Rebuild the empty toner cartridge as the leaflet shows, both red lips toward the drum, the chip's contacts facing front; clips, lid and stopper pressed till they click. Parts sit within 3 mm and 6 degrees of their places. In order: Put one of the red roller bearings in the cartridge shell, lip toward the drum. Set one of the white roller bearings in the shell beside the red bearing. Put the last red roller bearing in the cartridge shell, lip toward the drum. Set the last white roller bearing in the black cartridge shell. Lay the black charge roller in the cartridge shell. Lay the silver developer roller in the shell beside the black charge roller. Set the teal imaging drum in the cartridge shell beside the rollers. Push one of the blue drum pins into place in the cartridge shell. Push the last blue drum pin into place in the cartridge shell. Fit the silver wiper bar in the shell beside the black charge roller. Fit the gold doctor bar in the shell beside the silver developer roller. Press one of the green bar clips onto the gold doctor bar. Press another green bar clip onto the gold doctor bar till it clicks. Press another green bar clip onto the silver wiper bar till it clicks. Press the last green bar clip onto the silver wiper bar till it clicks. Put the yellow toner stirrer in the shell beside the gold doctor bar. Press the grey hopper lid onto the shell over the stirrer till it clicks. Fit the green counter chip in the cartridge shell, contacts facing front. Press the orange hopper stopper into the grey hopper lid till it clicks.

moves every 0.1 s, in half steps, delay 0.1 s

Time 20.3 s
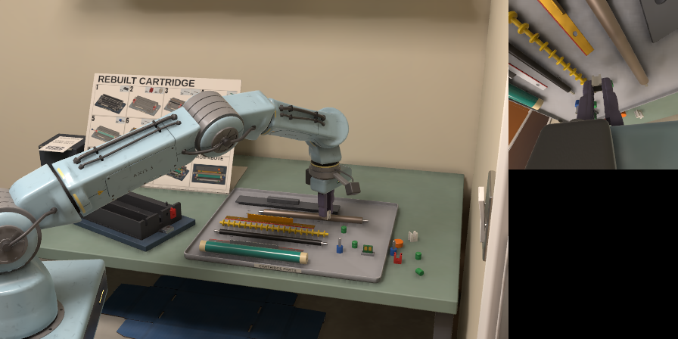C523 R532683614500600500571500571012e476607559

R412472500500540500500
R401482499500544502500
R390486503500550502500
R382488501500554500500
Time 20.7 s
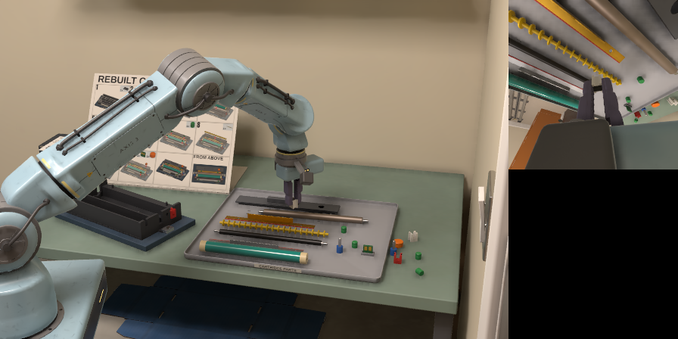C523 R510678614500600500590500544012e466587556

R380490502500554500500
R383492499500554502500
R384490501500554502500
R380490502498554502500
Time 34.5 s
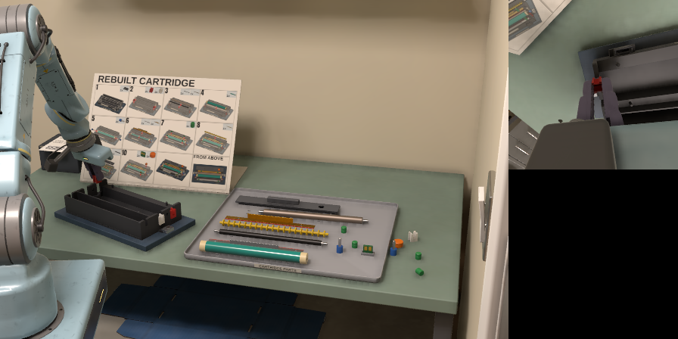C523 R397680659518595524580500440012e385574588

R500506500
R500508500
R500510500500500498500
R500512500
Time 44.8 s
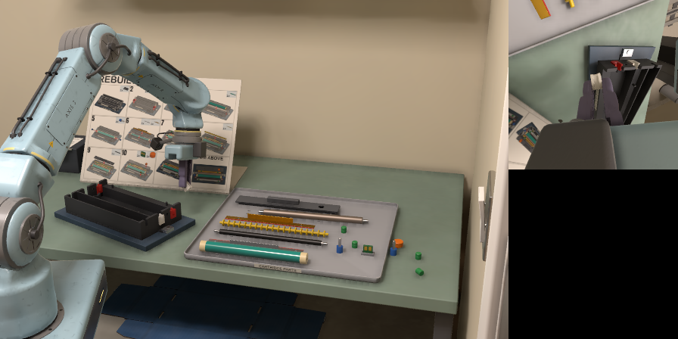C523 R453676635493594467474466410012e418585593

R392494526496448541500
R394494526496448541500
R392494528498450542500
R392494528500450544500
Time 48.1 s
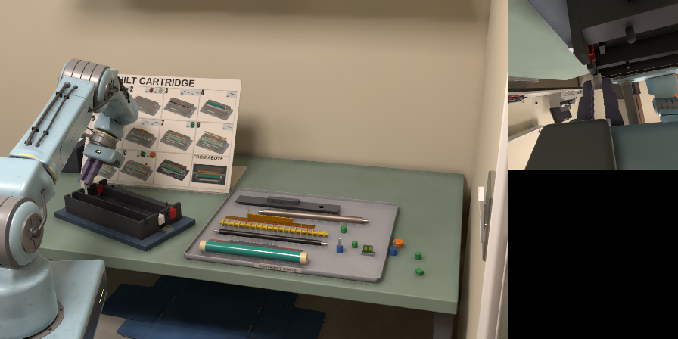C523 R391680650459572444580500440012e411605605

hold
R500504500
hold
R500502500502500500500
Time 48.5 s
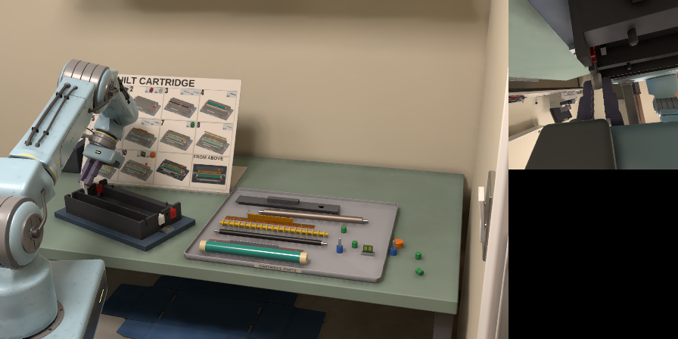C523 R390680650459572445580500440012e411606605

R500504500
R500506500
R500510500
R500512500
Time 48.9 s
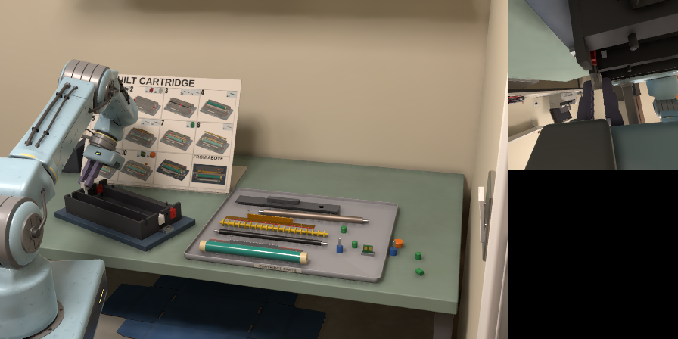C523 R391681650459573445580500440012e411606605

R500512500
R500510500
R500510500
R500512500
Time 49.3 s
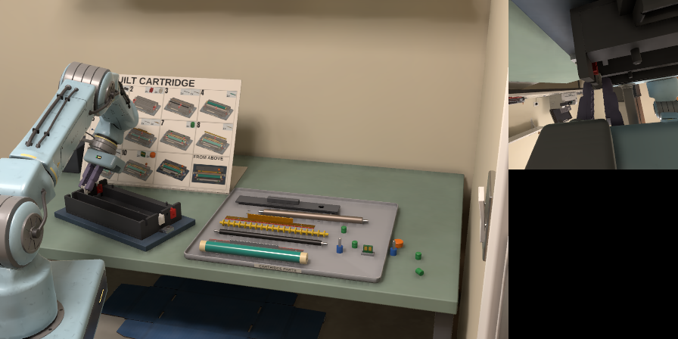C523 R391684650459573445580500440012e411608606

R500512500
R500510500
R500510500500500500510
R500506500500500500505
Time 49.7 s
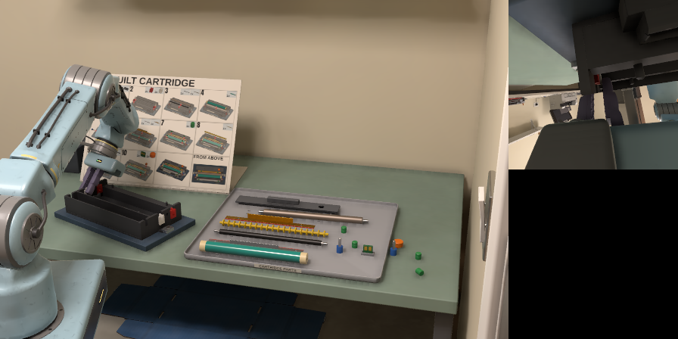C523 R391686650459573445580500440012e411609606

hold
hold
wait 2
R500486502
R500470502
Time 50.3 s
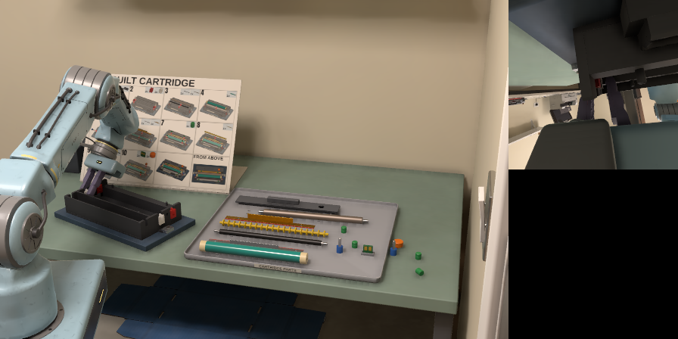C523 R390686650459573445580500440017e411609606

R502452498
R512444495500504496503
R546456481501514486500
R583478466503522474500
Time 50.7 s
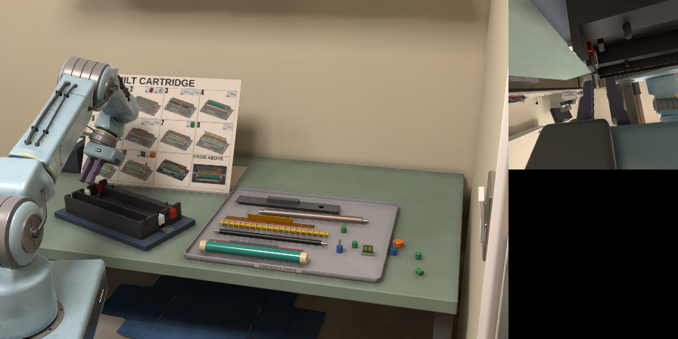C523 R393676650460574446579498438020e413600602

R602492458505528469500
R606500456505532467500
R612508455507534467500
R612510455507534469500
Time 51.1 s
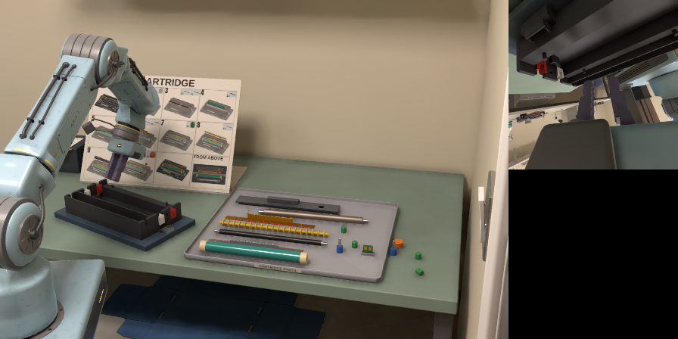C523 R415675640468585457561484422020e419586593

R608510457507534471500
R610510457509536471500
R608508455511536473500
R608510455512536475500
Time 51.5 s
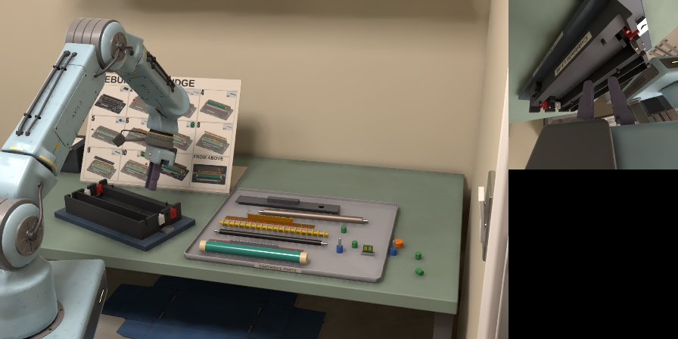C523 R440677631478593471533479408020e425578585

R612510455512538475500
R612508457514540477500
R608508457516538480500
R606510458516538480500
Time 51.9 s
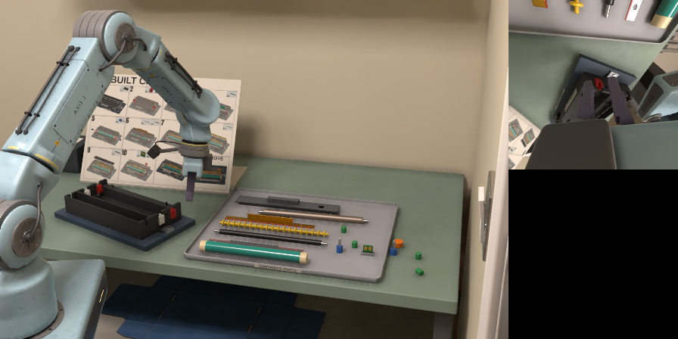C523 R464679621489598486501486401020e432575579

R595510461514534483500
R577512468513528487500
R558514478509520491500
R535516487506512495500
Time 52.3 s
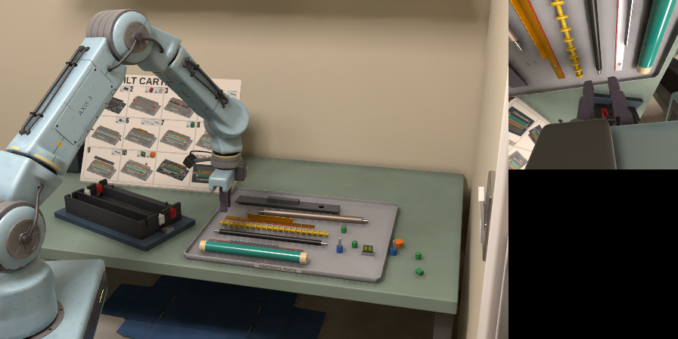C523 R484682613498600498476497403020e439576575

R514508495
R504502498
hold
hold
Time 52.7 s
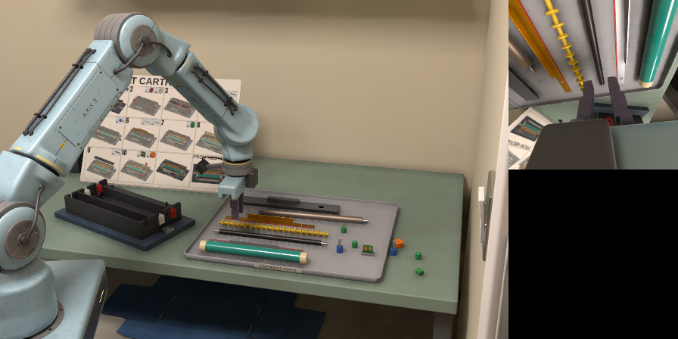C523 R487683612499600499473499404020e440576574

R516508496
R531514491
R549522485
R557522482
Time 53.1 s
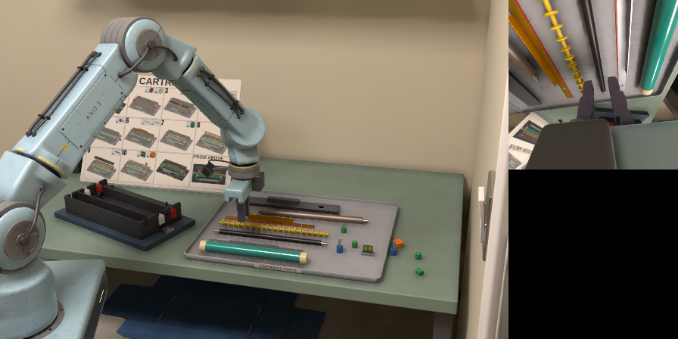C523 R493686610499600499473499404020e445580574

R559526482
R553526485
R533528489
R515528492
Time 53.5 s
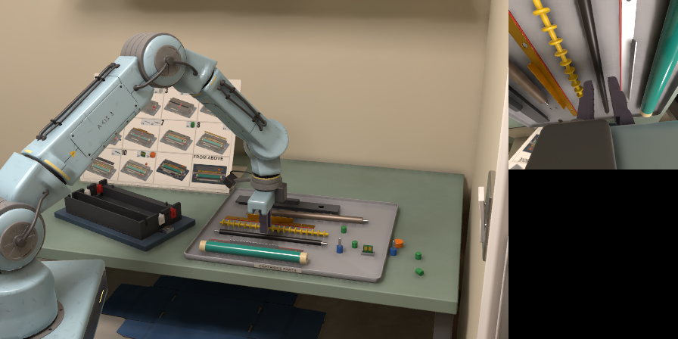C523 R504692607499600499473499404020e453587573

R504522496
R500516496
R500510496
hold
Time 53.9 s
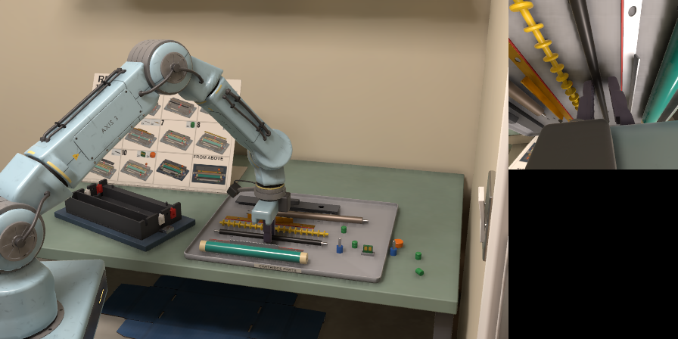C523 R505696606499600499473499404020e454589573

hold
R500498500500502500488
hold
hold
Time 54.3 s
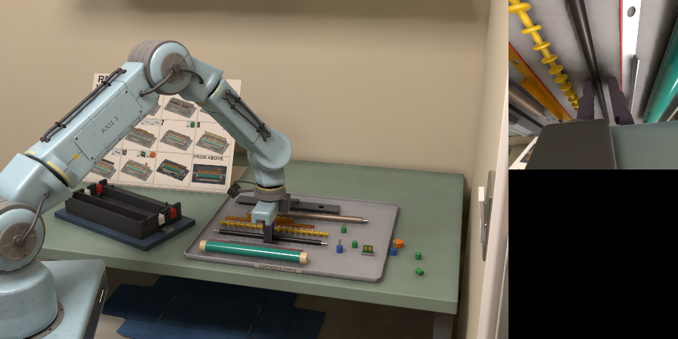C523 R505696606499600500472499404017e454589573

hold
hold
R500500500500500500496
hold
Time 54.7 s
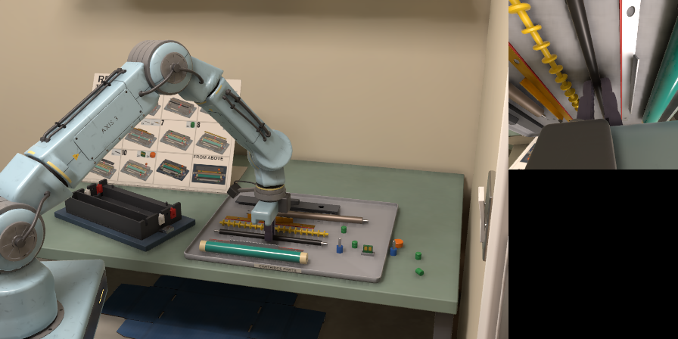C523 R505696606499600499472499404011e454589573

hold
R500480500
R496454502
R486430505502500498500
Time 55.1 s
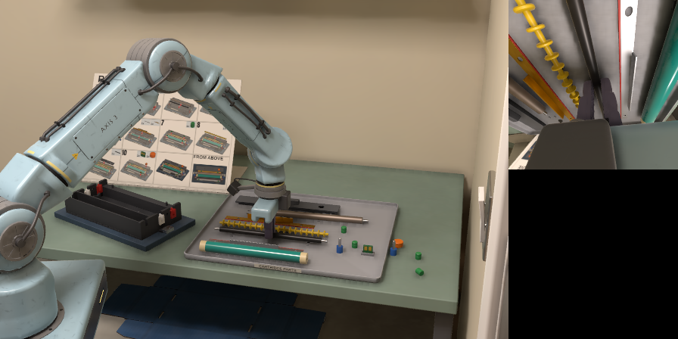C523 R504691606499600500472499404011e453586572

R471420511504502498500
R442426524506508495500
R415440538509512493500
R396458546511512493500
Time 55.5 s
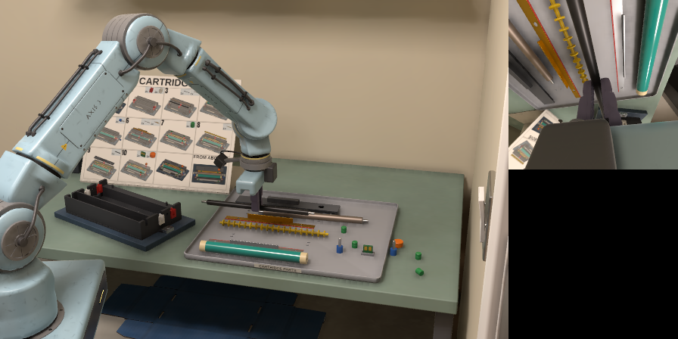C523 R495677610502600503469504405011e444576570

R394476544511514493500
R394486546513514493500
R390488549513514493500
R390488549514514495500
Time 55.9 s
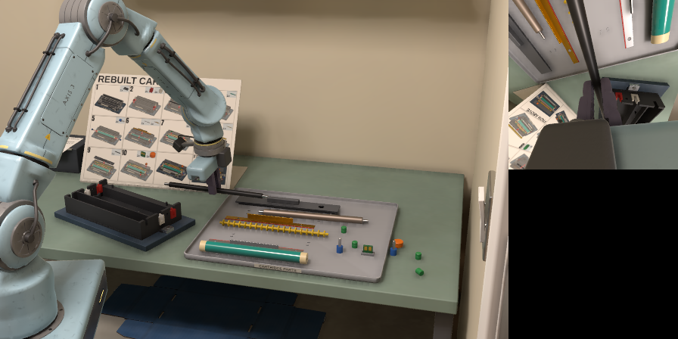C523 R469671622510599513458516411011e422564572

R388488549514514495500
R390488549513514493500
R394490546514512495500
R390500547516512494500
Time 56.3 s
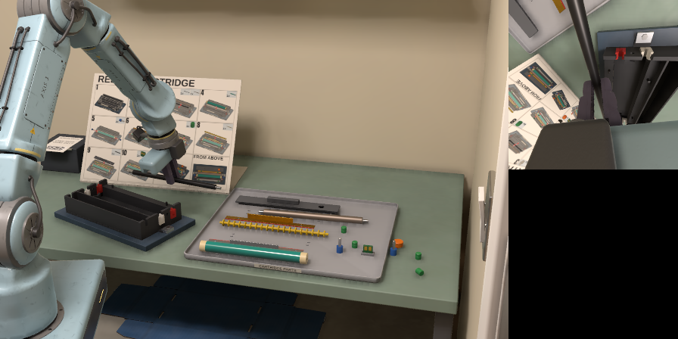C523 R447669631516596521451526417011e408561573

R396510546514512495500
R413532539512510497500
R440548528510508497500
R471548513
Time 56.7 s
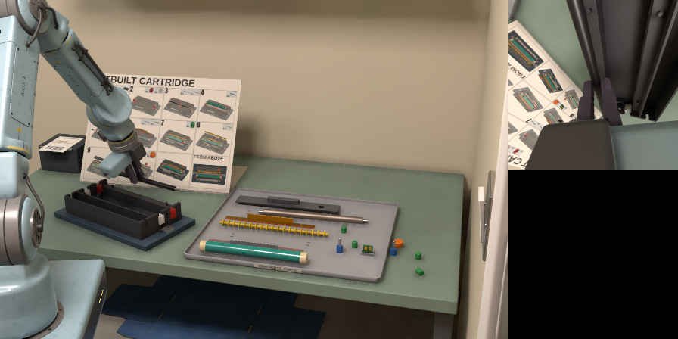C523 R426675640522593529445537425011e388565579

R488538503
R500522500
hold
hold
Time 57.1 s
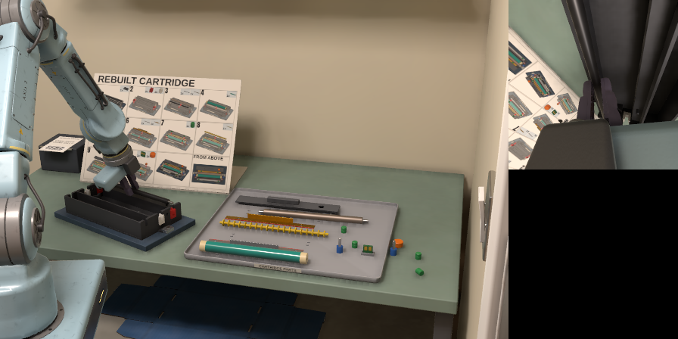C523 R424681641522593529445537425011e388568582

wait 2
R500502498
R500504498500502500500
R500506498
R500506500
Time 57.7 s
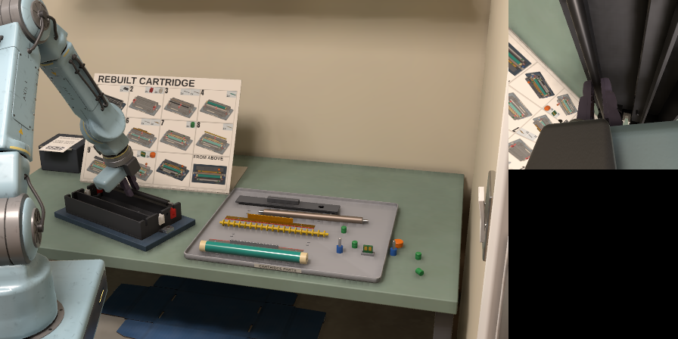C523 R424682641522593529444537426011e388568583

R500508500
R500510500
R500510500
R500510500
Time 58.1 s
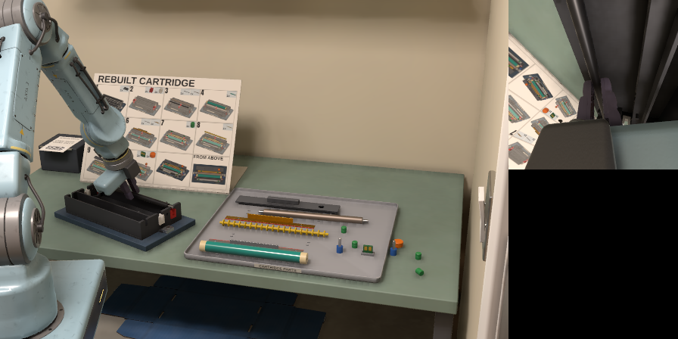C523 R424684641522593529444537426011e389569584

R500510500
R500510500
R500510500
R500508500500500500510
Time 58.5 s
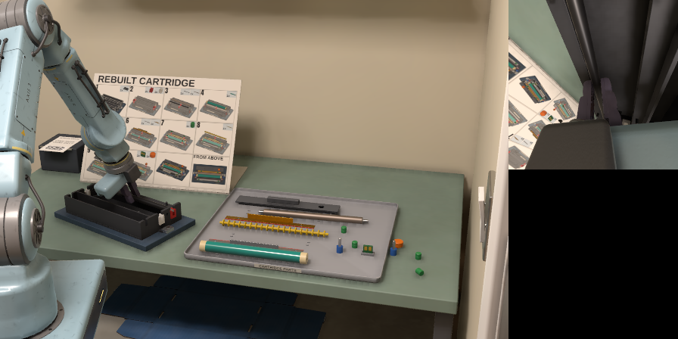C523 R424686641522593529444537426011e389571585

R500504500500500500505
hold
hold
hold
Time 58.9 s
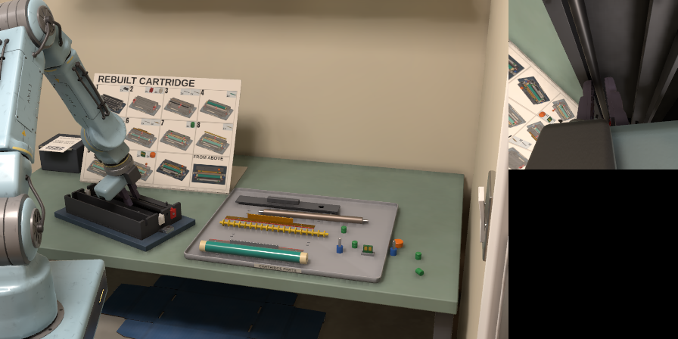C523 R424686641522593529444537426016e390571585

hold
R498492498
R498480496
R498464496
R504456498500498500508
R532450499496496498500
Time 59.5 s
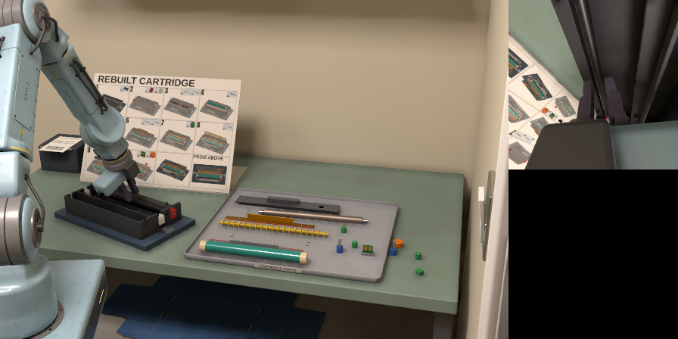C523 R424681640522593529445537425016e388567581

R566454498490494497500
R596472497485490495500
R614492495483488496500
R624506496482488496500
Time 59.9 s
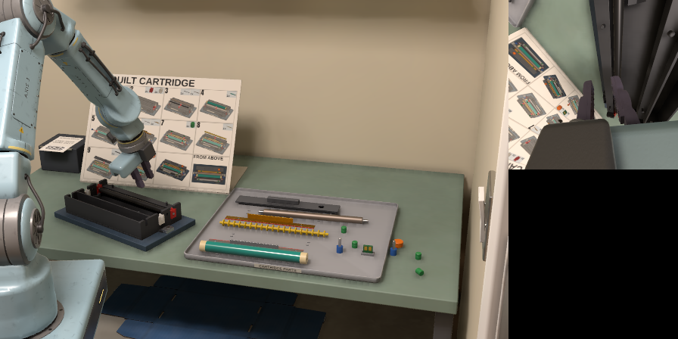C523 R440673639523595523450532419024e397566581

R624510496482486496500
R620512496482486496500
R624512494482486496500
R624512494482486496500
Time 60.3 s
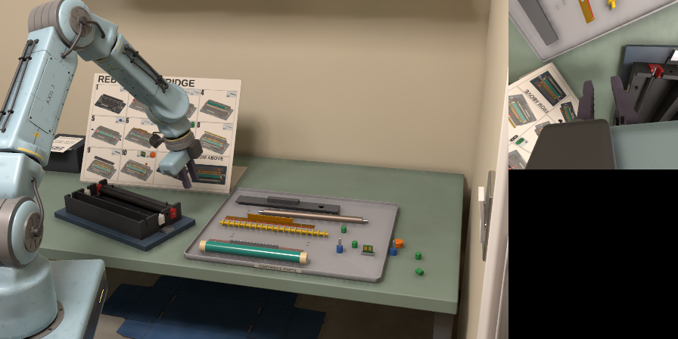C523 R467675639524596512460521411024e414575586

R622512494482486496500
R620512496482486496500
R620514496482488498500
R608516496484490498500
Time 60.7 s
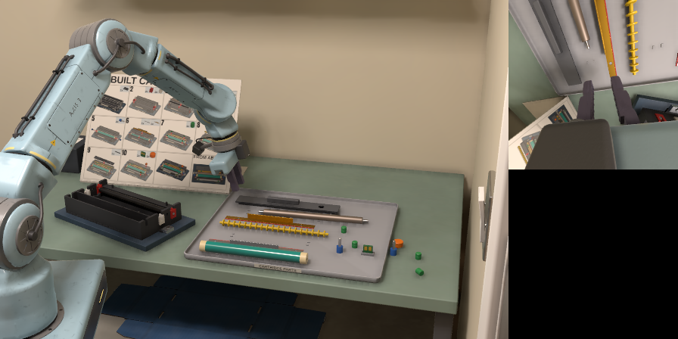C523 R494678637525597500470508405024e432588590

R588518496488490497500
R560520498492492499500
R536522499494496501500
R514514501
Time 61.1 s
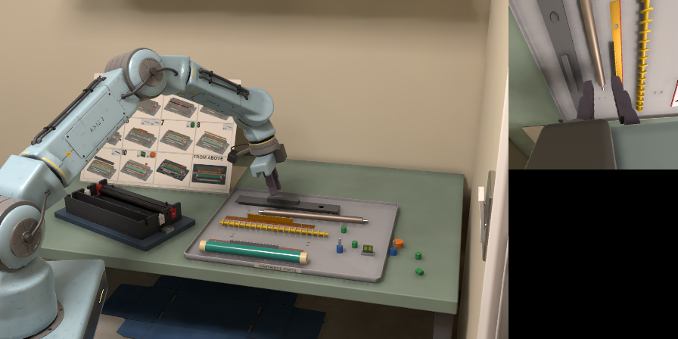C523 R511682637526596493476500403024e442600591

hold
hold
hold
R516506496
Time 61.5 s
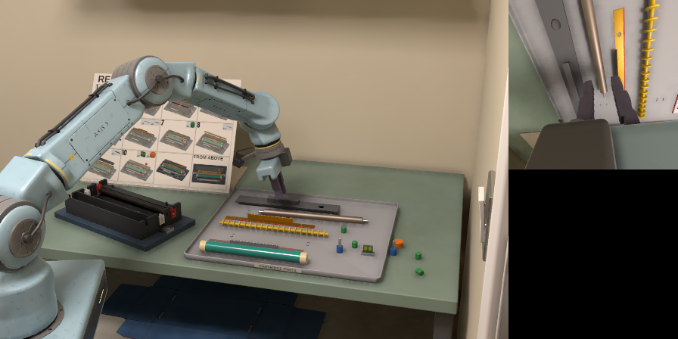C523 R512683637526596493477499403024e442601591

R533512491
R549522487
R559524486
R561526486
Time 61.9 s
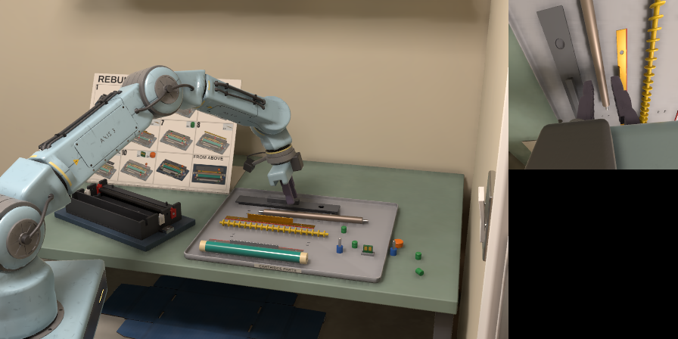C523 R522687634526596493476499403024e450609589

R555526487502500498500
R533528491
R515528492
R504522496
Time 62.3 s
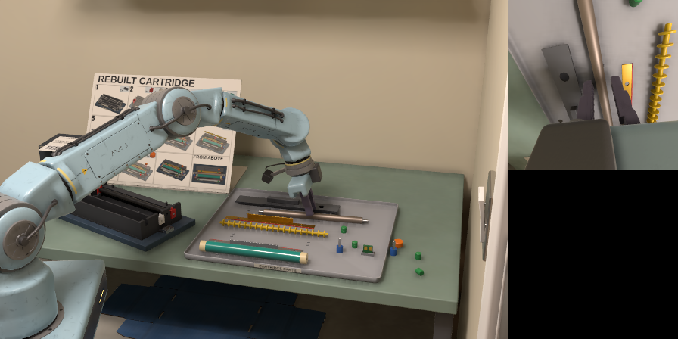C523 R530694632527596493477500403024e456617587

R500516496
R500510498
hold
hold
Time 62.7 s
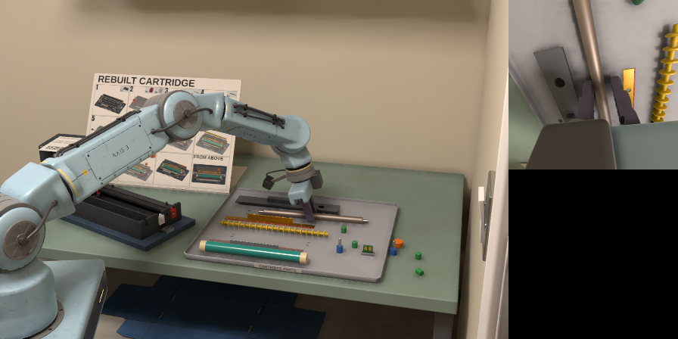C523 R530696631527596494476500403024e456618587

R500498500500500500486
hold
hold
hold
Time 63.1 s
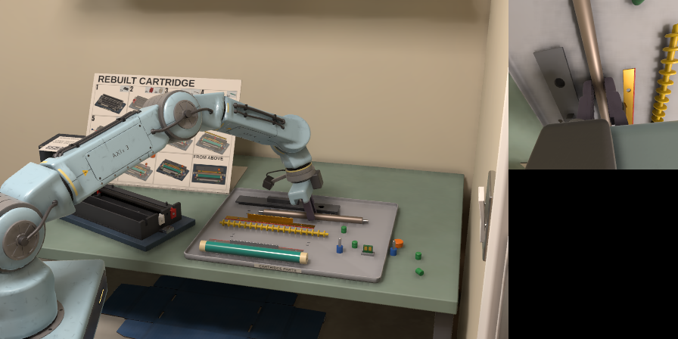C523 R530696631527596494476500403015e456618587

hold
R500500500500500500494
hold
hold
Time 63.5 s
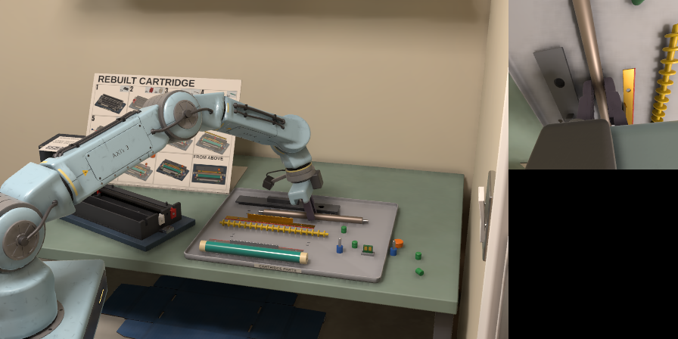C523 R530696631527596493476500403015e456618587

R500478500
R496454498
R476434498496502502500
R450428501494504505500
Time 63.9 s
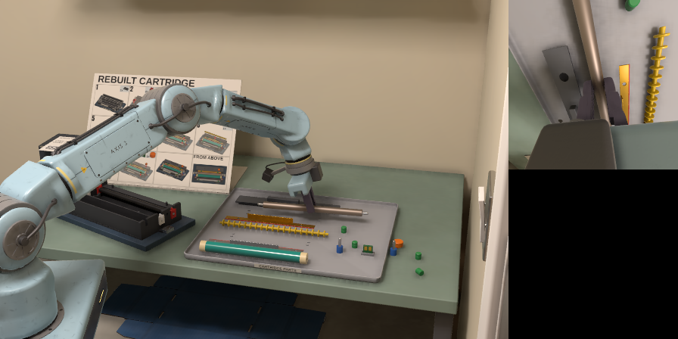C523 R528687631526596492476499403015e454611587

R416440504491508507500
R390460501487512507500
R378478502485514509500
R376486502485512509500
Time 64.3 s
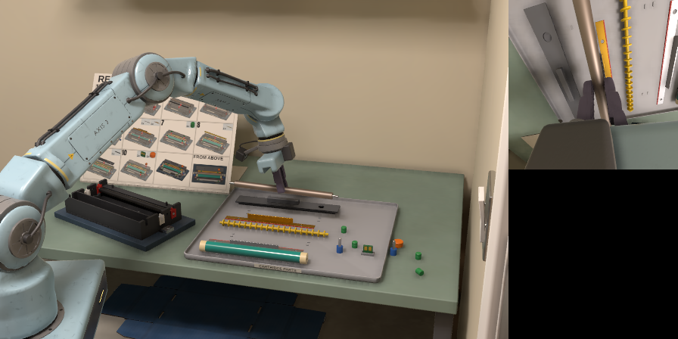C523 R510678632521596484470491405015e443599589

R373492500483512510500
R367494501483514510500
R372494502485514509500
R372494502483514508500
